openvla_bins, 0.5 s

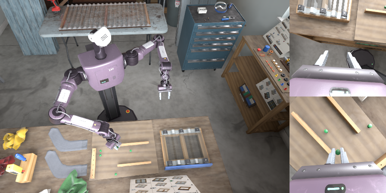R -209 388 1318, 20 67 72, -53 69 -50, 16. L 168 10 1464, 4 84 55, -99 10 -8, 62. Base. Camera 1404, 2 -58 -82

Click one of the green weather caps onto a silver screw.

173 86 159 130 89 73 0 128 128 128 128 128 128 144 128 128 128
